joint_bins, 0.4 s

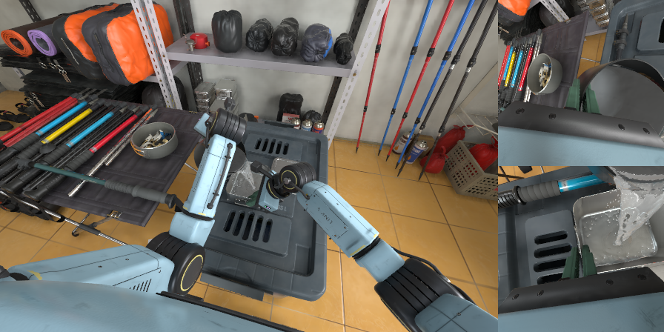R joints 34 4 -52 76 -129 68 -44, 438 94 493, 5 57 -82, 100 -3 4, 8. L joints 24 -8 -7 97 -42 -88 165, 552 265 631, 52 54 -67, -1 -78 -63, 7. Torso joints 18. Camera 98 19 1048, 65 16 -74, 24 -97 0

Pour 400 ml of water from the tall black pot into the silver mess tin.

128 128 128 128 128 128 128 18 126 128 122 127 119 130 131 3 128
